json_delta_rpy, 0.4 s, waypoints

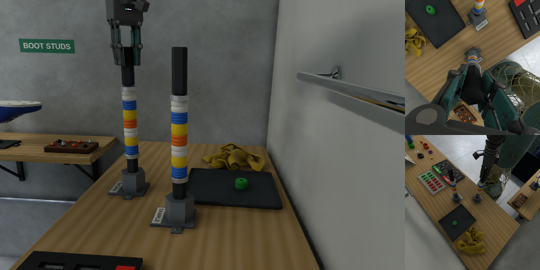R 619 -311 387, 0 0 -100, -100 6 0, 29. Base. Camera 302 -1047 404, 59 76 -28, 79 -61 2

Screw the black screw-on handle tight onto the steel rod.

{"arm": {"position": {"x": 0.0, "y": -0.4, "z": -0.4}, "rotation": {"roll": -0.1, "pitch": -0.1, "yaw": -8.7}, "grip": 0.15}, "base": {"forward": 0.2, "left": 0.0, "turn_left": 0.0}}
